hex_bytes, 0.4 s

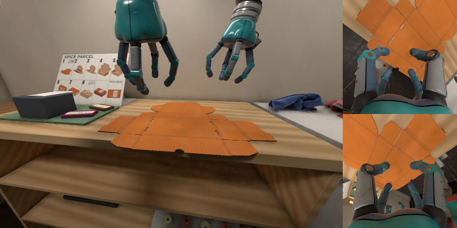R 149 7 341, -20 98 1, -25 -4 -97, 60, tips 0 -36 123, 37 0 123, 0 37 123, -36 0 123. L -46 14 260, 4 92 38, 17 -38 91, 59, tips 0 36 123, 36 0 123, 0 -36 123, -36 0 123. Base. Camera 161, 0 34 94, 100 0 0

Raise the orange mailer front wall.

75670299A88289453A8798008008008008008008008008008008008007B37268AA72A866A2A8758008008008008008008008008008008008007EE80380A
